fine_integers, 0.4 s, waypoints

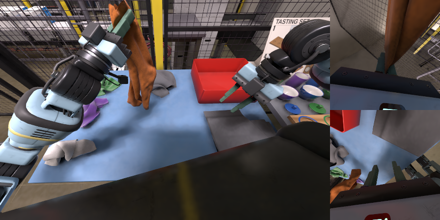R 362 -292 201, 7 34 -94, -87 -43 -22, 39. L 548 -14 411, 61 -68 41, 75 67 -1, 4. Base. Head -14 54. Camera 186 -18 499, 56 -14 -81, -25 -97 0
36199,-29250,20123,-24048,14443,1612,3946,54783,-1352,41061,4736,10810,-7499,430,0,0,0,-2491,9510

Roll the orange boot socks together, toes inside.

36139,-29255,20213,-24058,14446,1602,3946,54795,4086,41127,4292,10865,-6788,0,-185,-1233,-730,-2490,9498
